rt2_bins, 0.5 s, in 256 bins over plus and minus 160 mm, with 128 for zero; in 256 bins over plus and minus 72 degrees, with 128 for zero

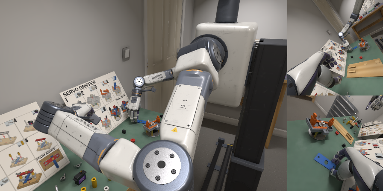R 488 -62 15, 1 0 -100, -24 97 -1, 17, tips 15 31 123, 24 64 125, 6 64 125, -10 40 64, -21 39 57. L 408 360 222, 18 -36 -92, -40 82 -40, 40, tips 15 -19 124, 21 -74 125, 4 -74 125, -12 -75 122, -28 -77 109. Base. Camera -71 757 596, 48 -78 -39, -86 -52 -1

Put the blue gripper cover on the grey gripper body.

0 128 128 138 128 128 128 254 128 130 127 127 126 127 128 127 127 128 129 124 128 129 125 128 128 128 128 128 128 149 128 128 128 128 128 128 128 128 128 128 128 128 128 128 128 128 128 128
